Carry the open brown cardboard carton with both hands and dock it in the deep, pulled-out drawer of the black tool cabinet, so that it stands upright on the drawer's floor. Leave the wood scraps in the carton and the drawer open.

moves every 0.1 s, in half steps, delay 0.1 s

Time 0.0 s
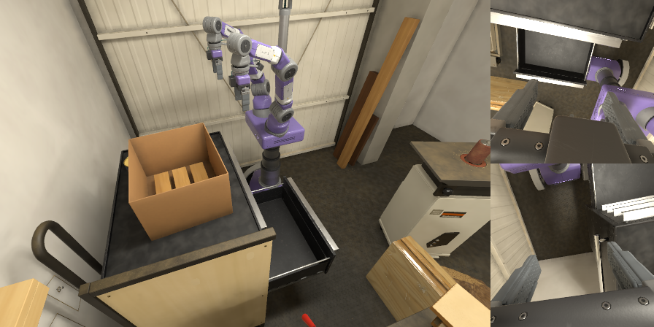C541 R459612555500600500531500405094e493591609 L492613472500600500470500595094e541590516

hold
R500496500 L500496500
R500486500e500486500 L500486500e500486500
R500472500e500470502 L500472500e502470500
R500460500e500460500 L500460500e500460500
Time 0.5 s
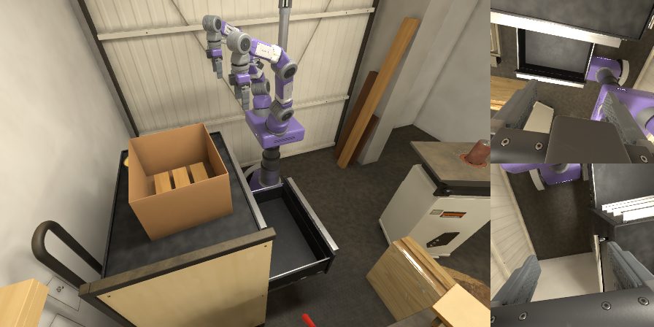C541 R459610555500600500531500405094e493590609 L492612472500600500470500595094e540589516

R500452500e499462494 L500452500e496460499
R500450500e499462492 L500450500e494460497
R500456500e499460496 L500456500e498460500
R500462500e500460500 L500462500e500460500
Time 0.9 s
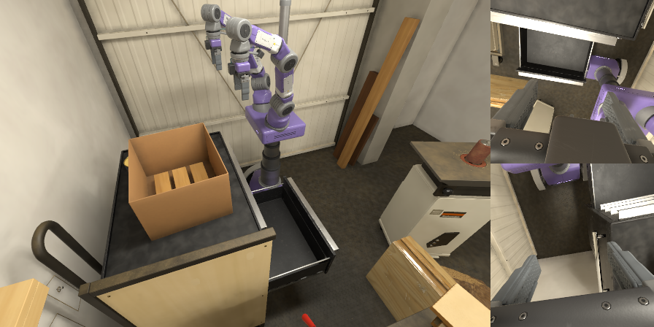C541 R459599555500600500531500405094e493581608 L492600472500600500470500595094e540581515

R500462500e500462500 L500462500e500460500
R500460500e500460500 L500460500e500460500
R500460500e500460500 L498460500e500460500
R500460500e500460500 L500460500e500460500
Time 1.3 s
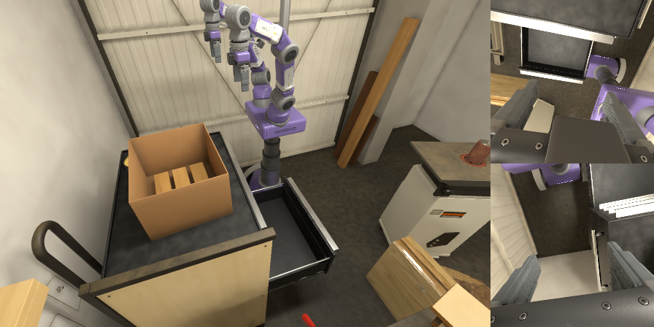C541 R459591555500600500531500405094e493573608 L492592472500600500470500595094e540572515

R500462500e500460500 L500462500e502460500
R500462500e500460500 L500462500e500460500
R500460500e500460500 L500460500e500460500
R500464500e500458502 L500462500e502460500
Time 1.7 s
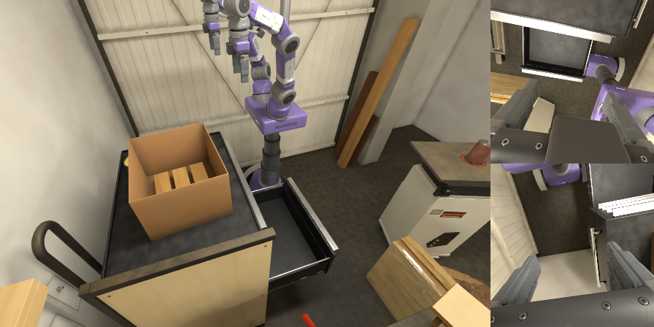C541 R459581555500600500531500405094e493564608 L492582472500600500469500595094e540563515

R500474500e503456510 L500472500e508458503
R500486500e503470510 L500486500e508472503
R500494500
hold
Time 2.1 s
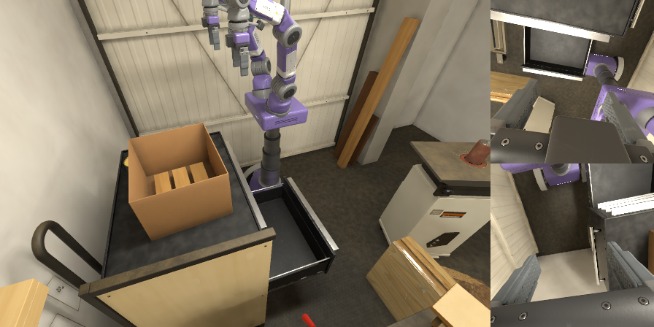C541 R459576555500600500531500405094e494555609 L492577472500600500469500595094e541555516

hold
hold
R500500500500500500460 L500500500500502500460
R500500498500496500460 L497506496500506498460
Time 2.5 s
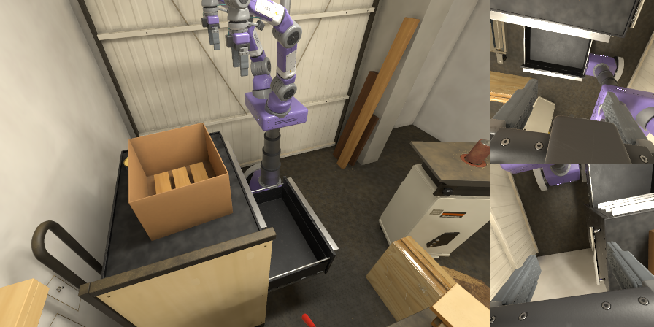C541 R459576555500600500531500405094e493555609 L492578472500600500470500595094e541555516

R499502496500492500460 L489512490498512498460
R497506494502490500500 L482520485497520496500
R499508494502488500500 L478526483497524494460
R499508492502484500466 L477530479497530494473
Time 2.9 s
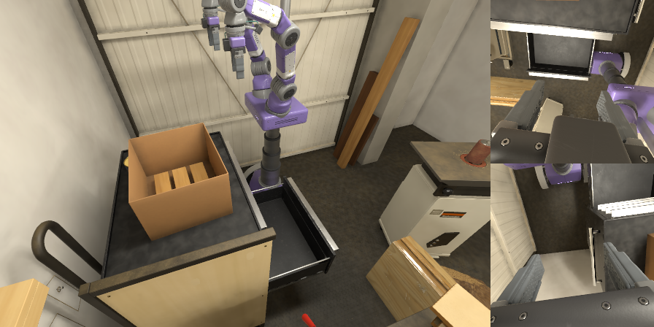C541 R458577554500600501536501407077e493556608 L489581469503600498481502598070e539556515

R497508490504480501500 L475532476497534494500
R498510488504478503500 L473534474497534494500
R496510485504478503500 L471534474497532494500
R496510487504478501500 L473532476497534492500
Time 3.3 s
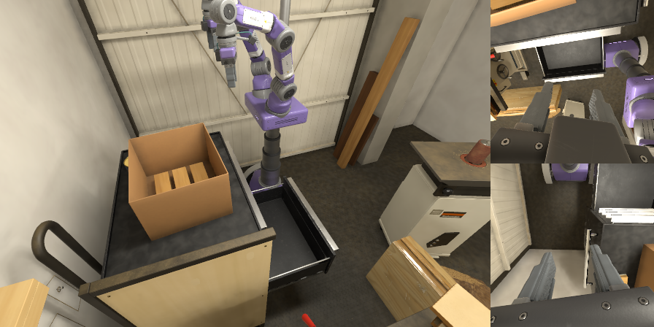C541 R458579551498600503550504414050e493557606 L483588464507600495506504600054e533558512

R498512488502478500500 L473532476495534491500
R498510488502476500500 L471534476495534493500
R498510488504476501500 L471534476497534494500
R496512487504478501500 L473532474497534494500
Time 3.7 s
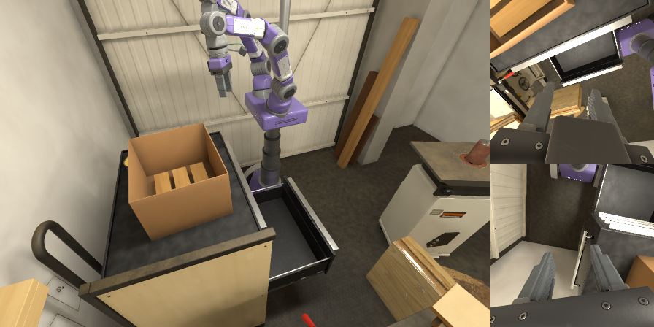C541 R457582548498600505565506424050e492558603 L477596459511599490532506594050e527561509

R496512487504478503500 L473534472495534493500
R496510487504476503500 L471534476495534493500
R498510488504476501500 L471532476497534492500
R498510488502478500500 L471532474497534492500
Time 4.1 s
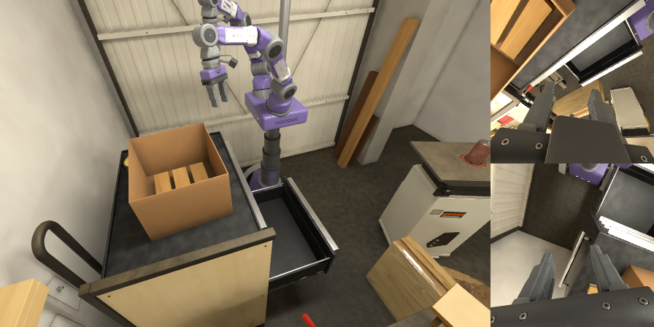C541 R456584546495600508577509437050e491560600 L471603453513598484556506582050e522564507

R496512487502478500500 L471534474495534493500
R496512487504478501500 L471534476495534493500
R498510488504478501500 L471532476497534494500
R497510490504478501500 L471532476497532494500
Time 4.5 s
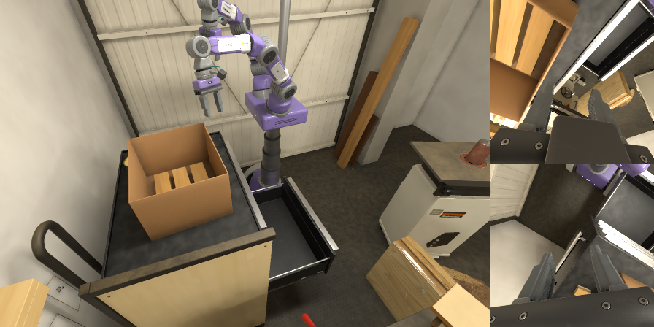C541 R456586543494599509586510450050e490562597 L465610448514597478574504567050e516569504

R497510490502482502500 L471532474495532493500
R497506492502486502500 L475530478497530494500
R499504494502488500500 L478524483497526494500
R499504494502490500500 L484518486499518496500
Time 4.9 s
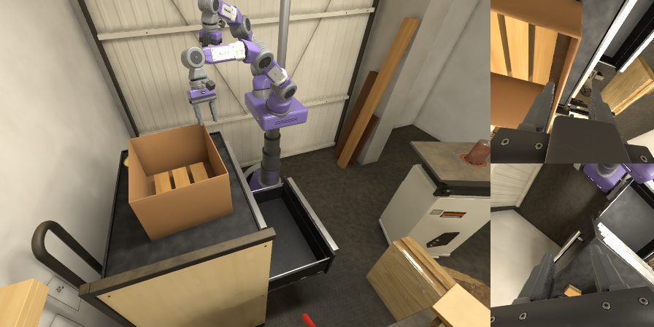C541 R455588541491599510592512464050e490563595 L459618443513595472589501545050e512573502

R499504496500492500500 L489512490498512498500
R500502498500496500500 L495506495
hold
hold
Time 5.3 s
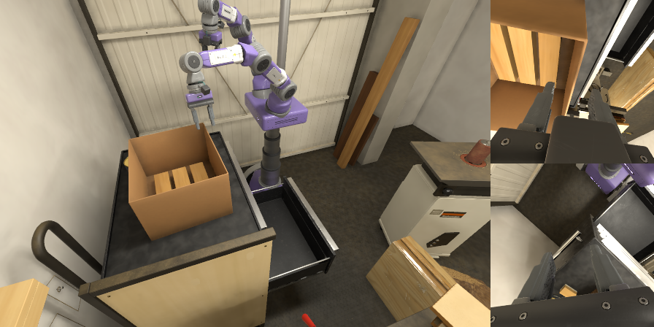C541 R455589540491599510594512468050e490563595 L456620441513595470593500538050e510575501

hold
L503514496500500500484
L505528491
L508538487
